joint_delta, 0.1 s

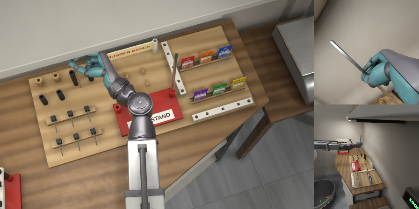R joints 20 89 109 89 -43 -3, 799 -79 319, 49 87 -5, 87 -49 4, 5, tips 16 41 122, 21 61 121, 3 60 122, -9 31 78, -19 32 71. Torso joints 636. Camera 230 -79 1324, 33 -15 -93, -39 -92 1

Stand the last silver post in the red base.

R547495483509448485495t501514494i500494499m501494498r500500500l500500500
